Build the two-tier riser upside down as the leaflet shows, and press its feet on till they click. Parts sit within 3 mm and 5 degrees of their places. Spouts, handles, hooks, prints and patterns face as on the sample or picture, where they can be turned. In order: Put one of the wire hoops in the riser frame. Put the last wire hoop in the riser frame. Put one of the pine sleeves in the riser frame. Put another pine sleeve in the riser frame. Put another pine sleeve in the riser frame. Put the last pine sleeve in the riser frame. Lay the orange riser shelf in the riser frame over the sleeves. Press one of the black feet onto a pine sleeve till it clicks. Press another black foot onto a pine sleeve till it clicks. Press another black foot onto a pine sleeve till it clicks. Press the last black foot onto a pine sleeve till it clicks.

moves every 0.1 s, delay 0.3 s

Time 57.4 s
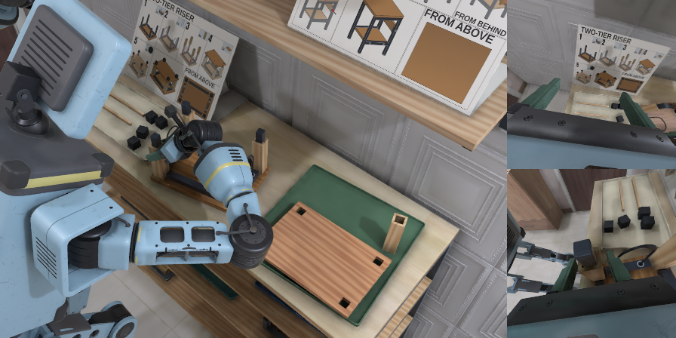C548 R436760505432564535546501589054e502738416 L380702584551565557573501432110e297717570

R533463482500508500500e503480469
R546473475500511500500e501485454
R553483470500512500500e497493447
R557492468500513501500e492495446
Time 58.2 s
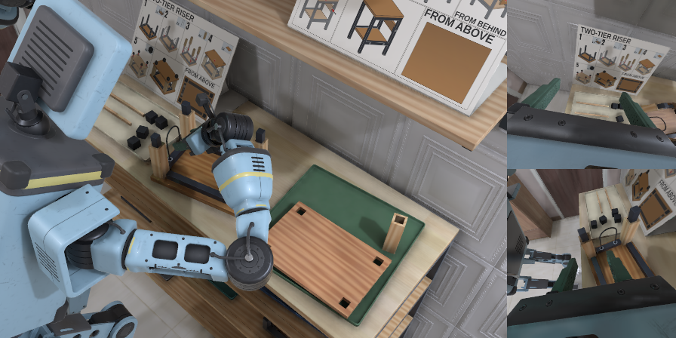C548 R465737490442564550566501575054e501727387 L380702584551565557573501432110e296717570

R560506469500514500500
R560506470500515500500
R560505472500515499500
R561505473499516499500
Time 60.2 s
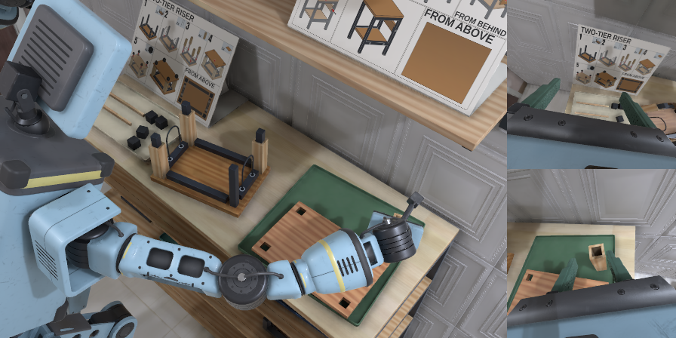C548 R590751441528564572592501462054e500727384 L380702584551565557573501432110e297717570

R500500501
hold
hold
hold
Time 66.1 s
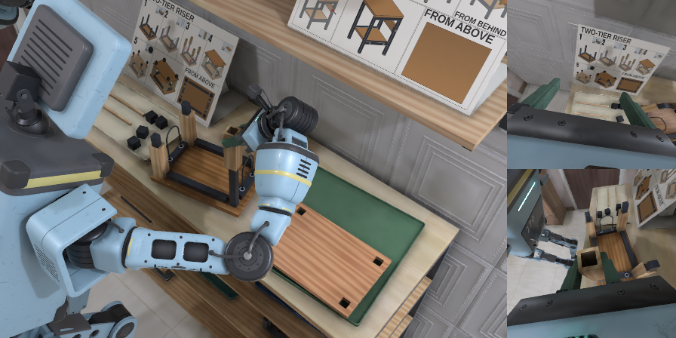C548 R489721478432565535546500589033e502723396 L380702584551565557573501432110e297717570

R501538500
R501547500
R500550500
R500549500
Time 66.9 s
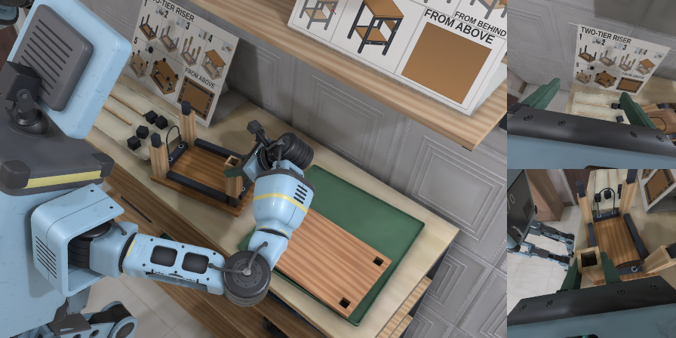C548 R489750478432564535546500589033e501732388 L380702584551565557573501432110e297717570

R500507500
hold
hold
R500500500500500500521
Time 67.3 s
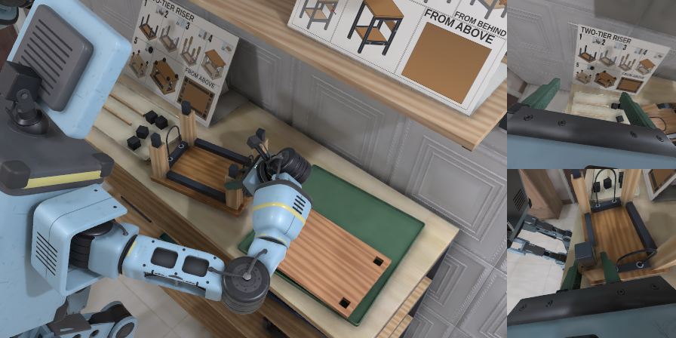C548 R489760478432565535546500589033e500736387 L380702584551565557573501432110e297717570

hold
hold
hold
R500499500
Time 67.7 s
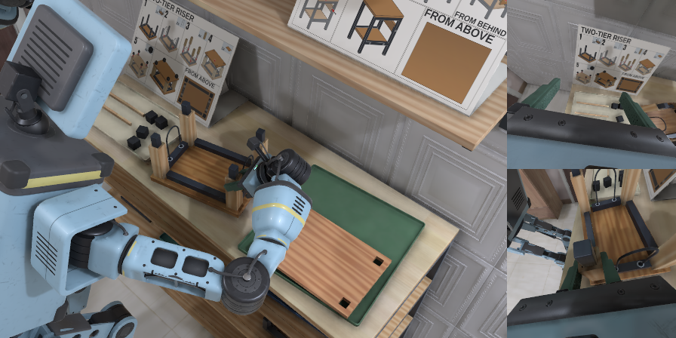C548 R489761478432565535546500589040e500736387 L380702584551565557573501432110e297717570

R500494499
R501487499
R503476499e502490502
R505467498e503486504
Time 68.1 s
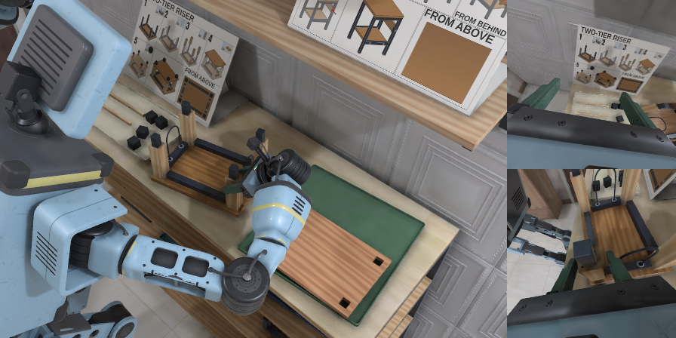C548 R489761478432565535546500589054e500736387 L380702584551565557573501432110e297717570

R511464494
R516467491
R512472493
R504476498
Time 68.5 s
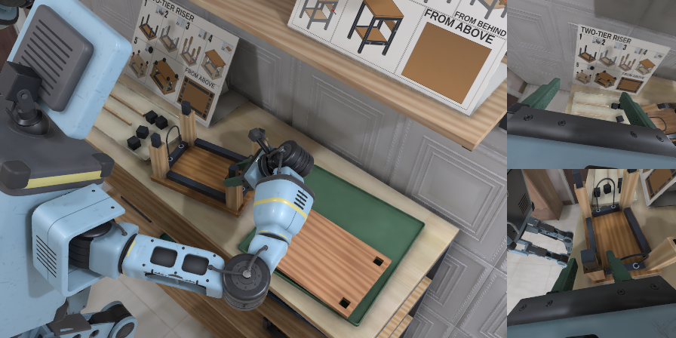C548 R491749477432565535546500589054e501731388 L380702584551565557573501432110e297717570

R495476503
R491474505
R493478504
R497484501
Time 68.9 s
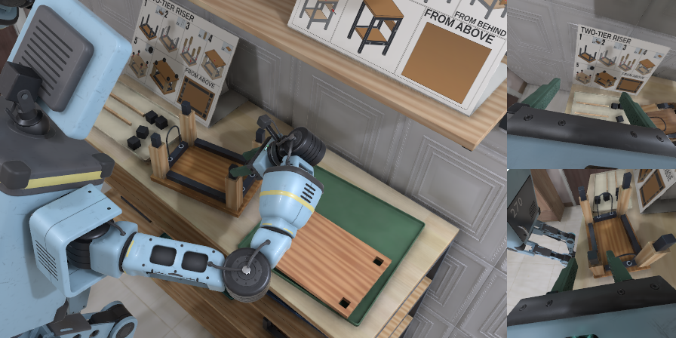C548 R495739475432565535546500589054e501729389 L380702584551565557573501432110e297717570

R500492500
R500498500
hold
hold
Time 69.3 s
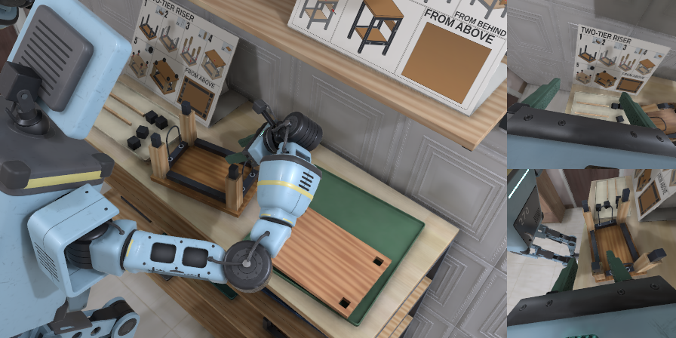C548 R492729476432565535546500589054e502726392 L380702584551565557573501432110e297717570

B500500499
B496496493
B490489482
B484481469
B479475459
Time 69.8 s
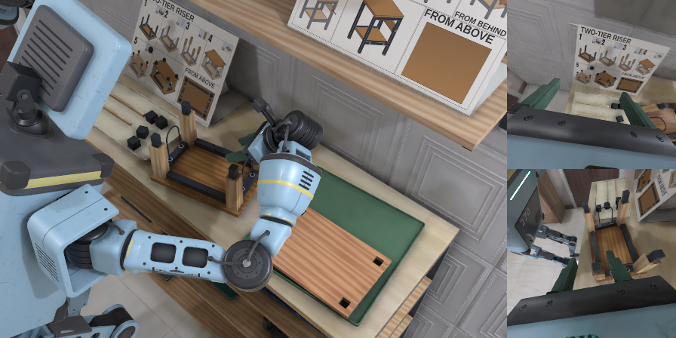C548 R492729476432565535546500589054e502726392 L381702584551565556573501432110e297717570

B474471452
B472469450
B473470451
B477473455
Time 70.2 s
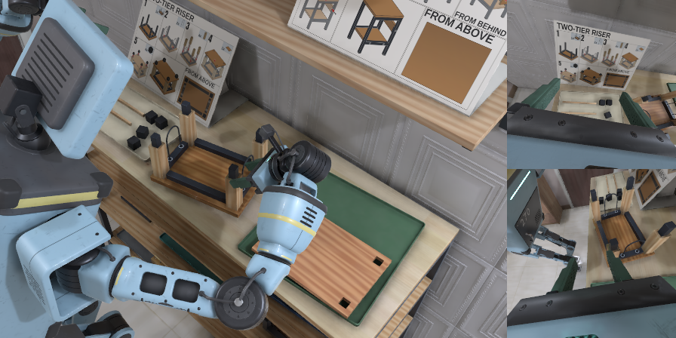C548 R497729446437565543556500583054e497726362 L399702568557565550565501424110e314717563

B482479464
B487486476
L499501503500500500500 B494494489
hold
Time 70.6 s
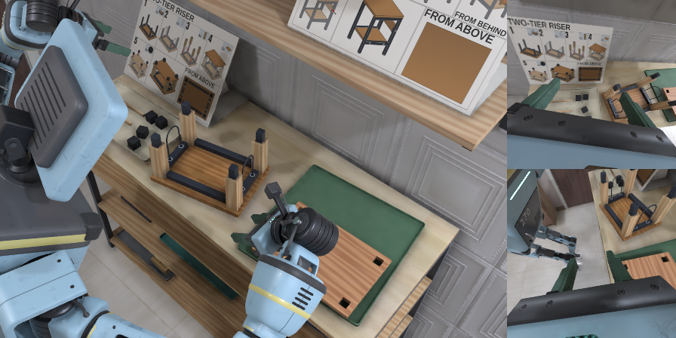C548 R499729414443565550566500575054e489726335 L416702547563565543555502417110e330717554

hold
hold
hold
hold
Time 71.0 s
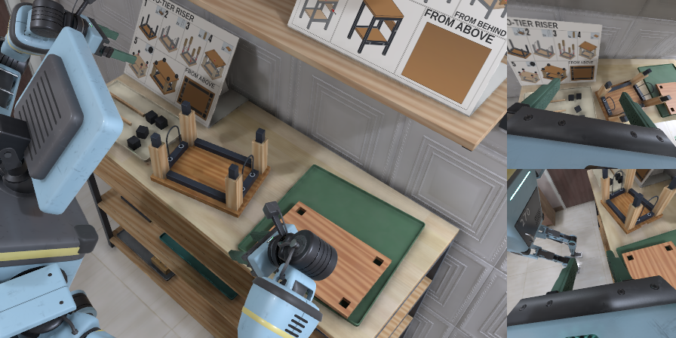C548 R498729408444565552568500573054e485726324 L420702543564565541553502415110e336717551

hold
hold
R503501501500502502500
R508501502501505505500
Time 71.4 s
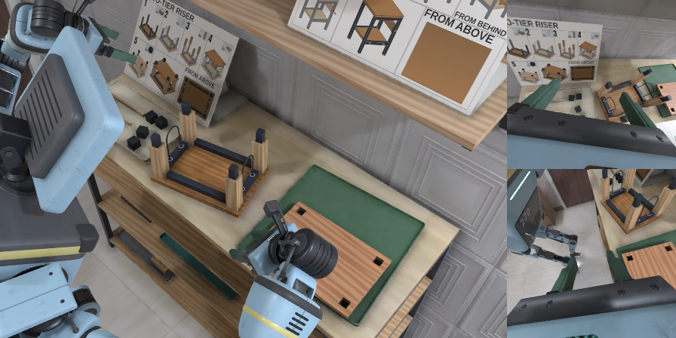C548 R498729408444565552568500573054e485726324 L420702542564565541553502415110e336717551

R515503504502510509500
R520504506503515513500
R522505506503518516500
R522506506503519516500
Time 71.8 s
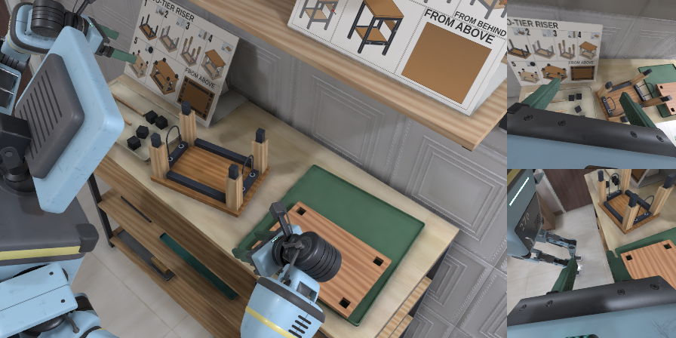C548 R502729409444560557573504568054e485727324 L420702542564565541552502415110e336717551

R521507506504519517500
R520508506504520517500
R519509505503520517500
R517510504503520517500
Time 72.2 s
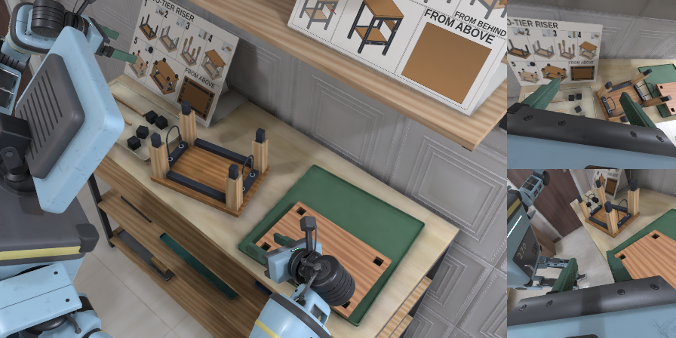C548 R510731411448546572585519549054e484730323 L420702542564565541552502415110e336717551

R515511504504519517500
R513512503504519517500
R512513503504520517500
R511513502504520517500
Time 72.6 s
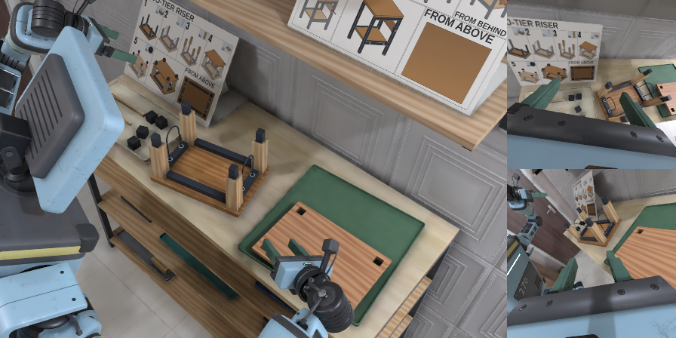C548 R518735413462530587588540525054e481733318 L420702542564565541552502415110e336717551

R509514501503519517500
R508515500503519517500
R506516500504520517500
R505517500504520517500
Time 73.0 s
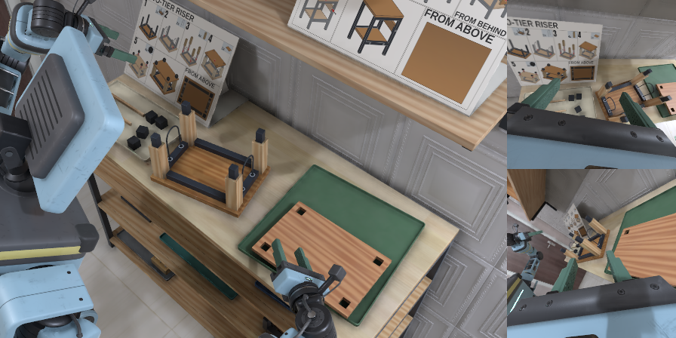C548 R523742415485517597577564501054e475735309 L420702542564565541552502415110e336717551

R504517499503519517500
R504517499503519517500
R504517498504520517500
R504517498504519516536
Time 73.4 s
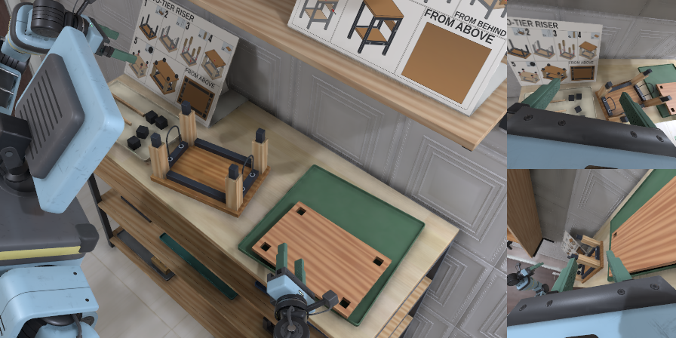C548 R525749415510512599555582485054e469734303 L420702542564565541552502415110e336717551

R503516498503516514500
R502513498502513511500
R501511499501511510500
R501512499502511510500
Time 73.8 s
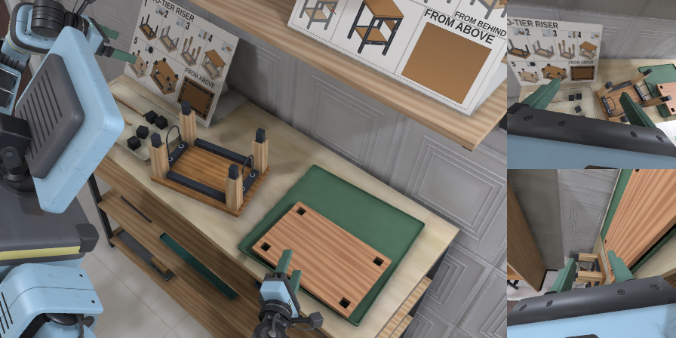C548 R527756414534512593529593478072e466735300 L420702542564565541552502415110e336717551

R502512498503513511500e493524500
R501515497502515513500e492527501
R501514497502515513500
R502514497503516513500
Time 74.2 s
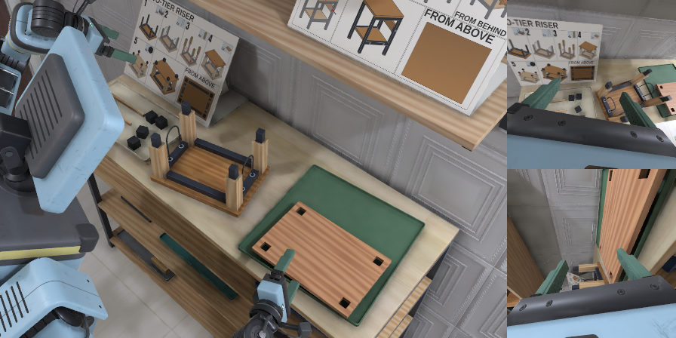C548 R527761413545516588512596477090e465738299 L420702542564565541552502415110e336717551

R503511499503512510500
R504507503502507506500
R504504504500503503500
R502502503
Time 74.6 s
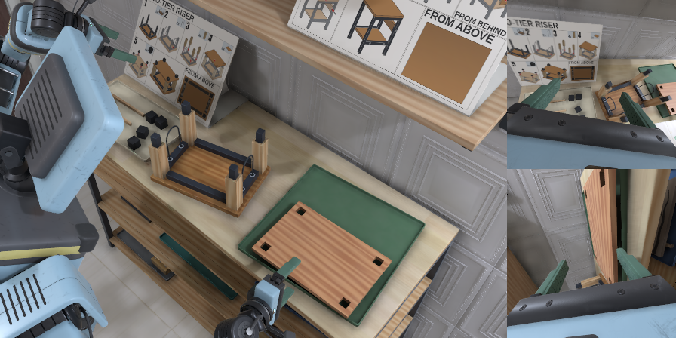C548 R528767412561524576486597480090e461752301 L420702542564565541552502415110e336717551

R501500501500500500500
hold
hold
R503500504502500498500
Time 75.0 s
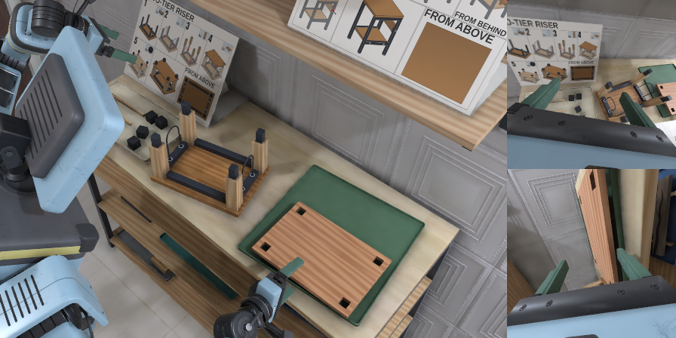C548 R529768413562525574483597481090e462754303 L420702542564565541553502415110e336717551

R506501508504500496500
R509501511505500496500
R511500513504500497500
R512499515
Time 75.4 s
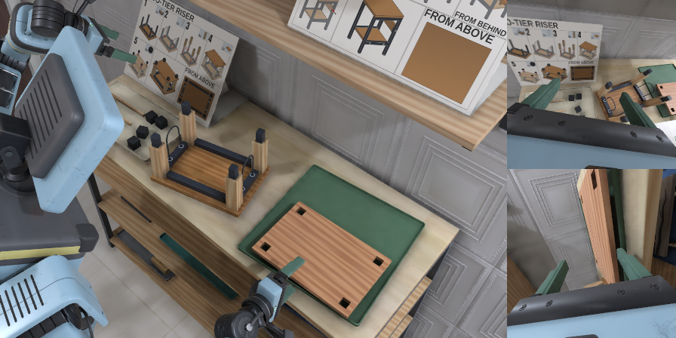C548 R530768414563523575485597483090e462756303 L420702542564565541552502415110e336717551

R513500515
R513500515
R511501513
R504503505
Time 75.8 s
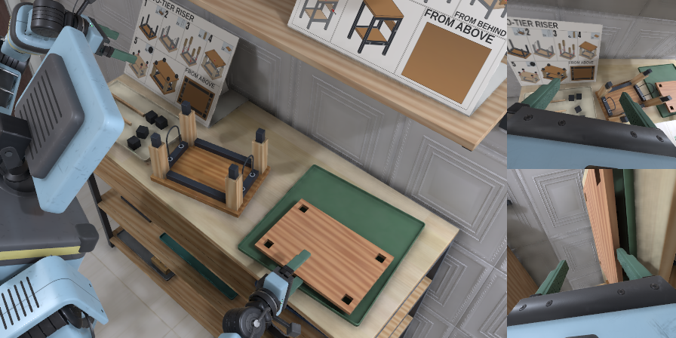C548 R535768420563517576489599487090e463763310 L420702542564565541552502415110e336717551

R498505497
R496504495
R498502497
hold
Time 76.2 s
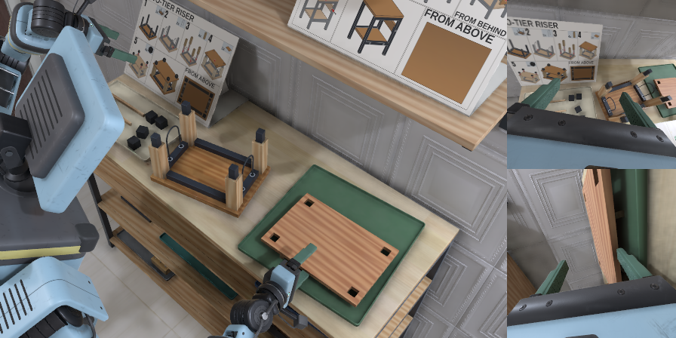C548 R538769424563517575488599487090e467765315 L420702542564565541553502415110e336717551

hold
hold
R501501502
R503502504
R506502508
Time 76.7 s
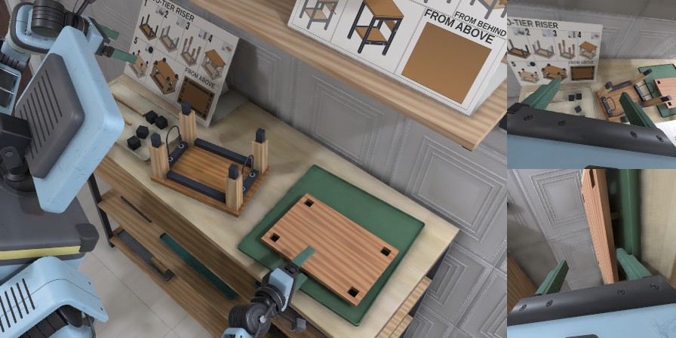C548 R537770423563517576489599488090e466765313 L420702542564565541552502415110e336717551

R508503510
R510503511
R509503510
R508503509
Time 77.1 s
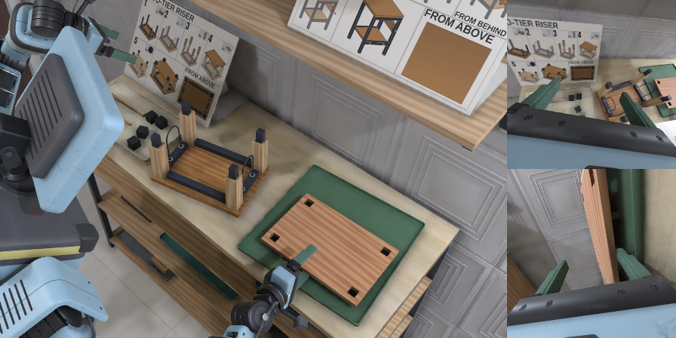C548 R539770425563517576489599488090e467766315 L420702542564565541553502415110e336717551

R506502508500500500460
R504502505500500500460
R502501502500500500460
R500500499500500499460
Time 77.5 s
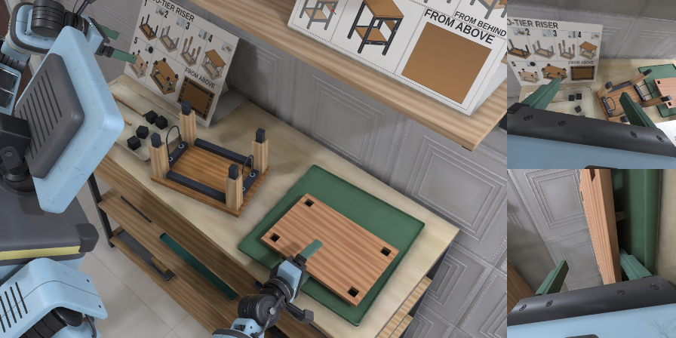C548 R542771429563517575488599487090e469767320 L420702542564565541553502415110e336717551

R499500498500500499460
R498501498501500500460
R499501499501500500500
R499501500
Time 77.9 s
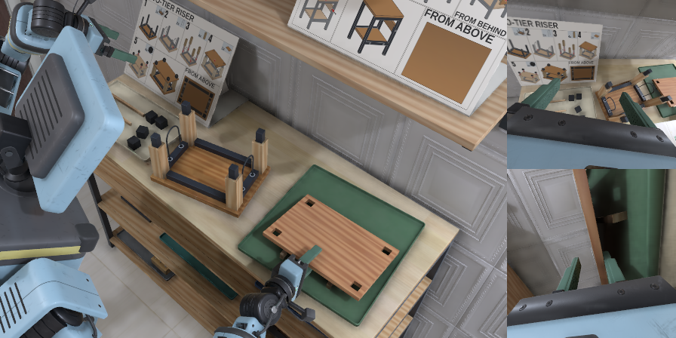C548 R543772430563517575489599487034e470767322 L420702542564565541552502415110e336717551

hold
hold
hold
R500499499
hold
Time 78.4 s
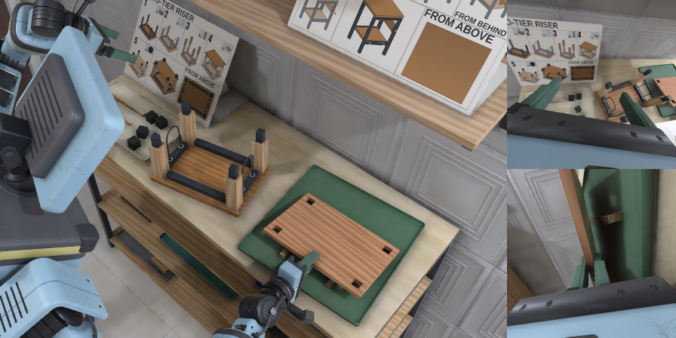C548 R543773429563517575488598487012e469768321 L420702542564565541552502415110e336717551

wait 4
R499498501
hold
hold
hold
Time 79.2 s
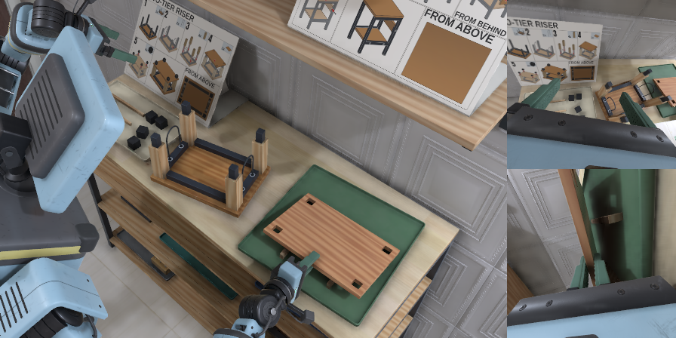C548 R543773429563517575488598487012e469768321 L420702542564565541552502415110e336717551

R500492500
R500483500
R499468501501499498500
R497456502502498498500
R493447505503498498500
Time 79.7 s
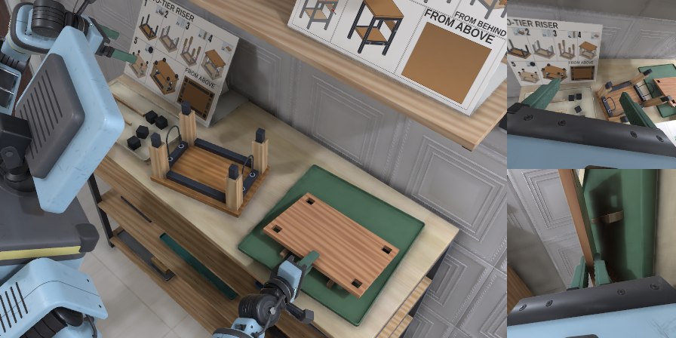C548 R543771429563517575488598487012e470766321 L420702542564565541552502415110e336717551

R488445509503498498500
R481448516504497497500
R474453522504496497500
R466466529504496497500
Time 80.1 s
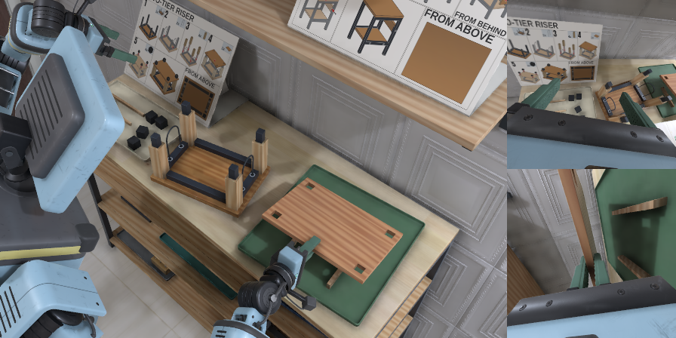C548 R541755430562516577490599488012e474759319 L420702542564565541553502415110e336717551

R460476534504497497500
R457488536503497498500
R455493537503496498500
R455497537503496498500
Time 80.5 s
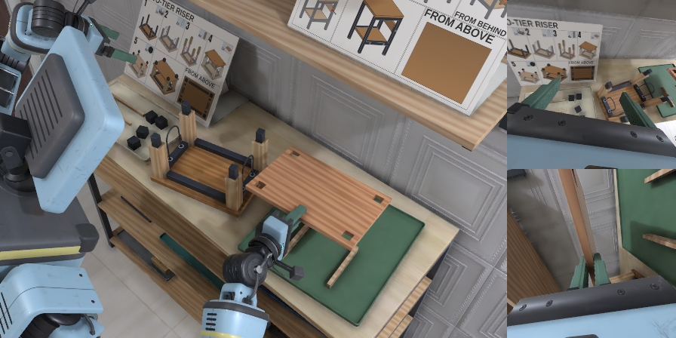C548 R530736439559511580493599491012e479756325 L420702542564565541553502415110e336717551

R455498537503496498500
R454497537503496498500
R455497537503496498500
R454497538503496498500
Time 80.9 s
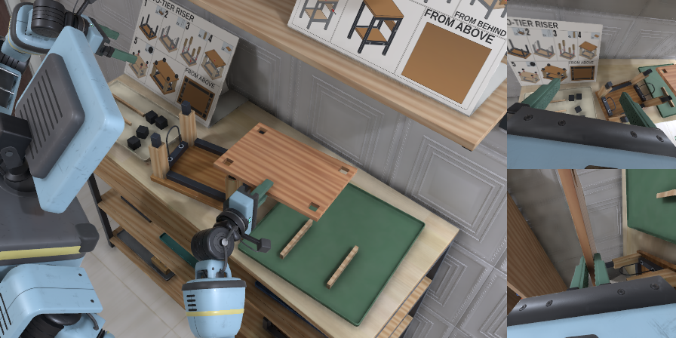C548 R511733454556507583495600494012e480765340 L420702542564565541553502415110e336717551

R455498537503496498500
R454498537503496498500
R455500536503497498500
R458504534503497498500
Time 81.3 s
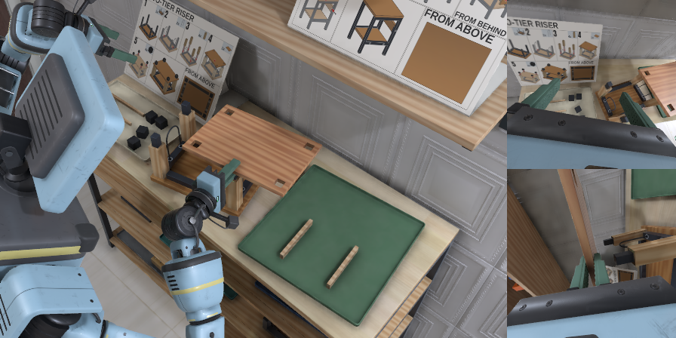C548 R489732472551503586498600497012e477774366 L420702542564565541553502415110e336717551

R463510530503496498500
R475515520e486510515
R487517510
R496512503501499500500
